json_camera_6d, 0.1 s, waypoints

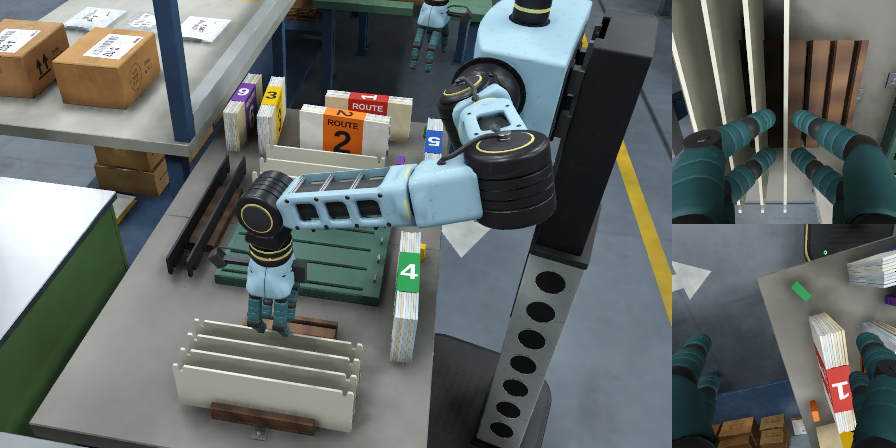R 232 -417 1541, -2 78 62, -42 56 -71, 112, tips 19 -66 131, 19 66 131, -19 66 131, -19 -66 131. L -92 145 944, -2 78 63, 18 -61 77, 13, tips 18 14 131, 19 -15 131, -19 -14 131, -19 14 131. Base. Camera 811, 2 -78 -62
{"right": {"position": [0.232, -0.417, 1.541], "rotation": [0.906, 0.279, -0.317, -0.422, 0.558, -0.714], "gripper": 0.112, "thumb": [0.019, -0.066, 0.131], "index": [0.019, 0.066, 0.131], "middle": [-0.019, 0.066, 0.131], "ring": [-0.019, -0.066, 0.131]}, "left": {"position": [-0.092, 0.145, 0.944], "rotation": [-0.983, -0.128, 0.129, 0.181, -0.613, 0.769], "gripper": 0.013, "thumb": [0.018, 0.014, 0.131], "index": [0.019, -0.015, 0.131], "middle": [-0.019, -0.014, 0.131], "ring": [-0.019, 0.014, 0.131]}, "base": [0.000, 0.000, 0.000]}

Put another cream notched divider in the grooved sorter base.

{"right": {"position": [0.232, -0.417, 1.540], "rotation": [0.906, 0.280, -0.317, -0.422, 0.558, -0.714], "gripper": 0.112, "thumb": [0.019, -0.066, 0.131], "index": [0.019, 0.066, 0.131], "middle": [-0.019, 0.066, 0.131], "ring": [-0.019, -0.066, 0.131]}, "left": {"position": [-0.092, 0.163, 0.959], "rotation": [-0.983, -0.128, 0.129, 0.180, -0.613, 0.770], "gripper": 0.011, "thumb": [0.018, 0.014, 0.131], "index": [0.019, -0.014, 0.131], "middle": [-0.019, -0.014, 0.131], "ring": [-0.019, 0.014, 0.131]}, "base": [0.000, 0.000, 0.000]}
